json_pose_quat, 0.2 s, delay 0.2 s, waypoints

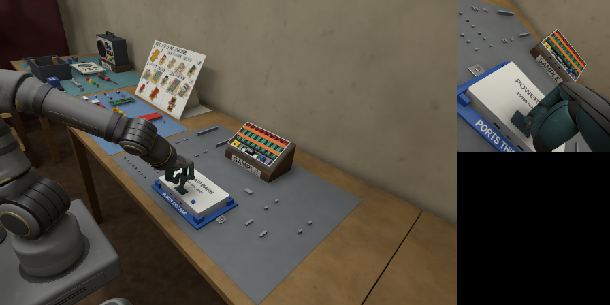R 365 -99 53, 0 0 -100, 100 0 0, 0, tips 18 38 67, 14 40 105, 5 36 63. Base. Camera 51 -585 508, 60 61 -52, 73 -68 6
{"arm": {"position": [0.365, -0.099, 0.053], "rotation": [0.001, -0.707, -0.707, -0.002], "gripper": 0.000, "thumb": [0.018, 0.038, 0.067], "index": [0.014, 0.040, 0.105], "middle": [0.005, 0.036, 0.063]}, "base": [0.000, 0.000, 0.000]}

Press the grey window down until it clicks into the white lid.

{"arm": {"position": [0.364, -0.099, 0.038], "rotation": [0.003, -0.708, -0.706, -0.001], "thumb": [0.019, 0.039, 0.069], "index": [0.014, 0.039, 0.104]}, "base": [0.000, 0.001, 0.000]}
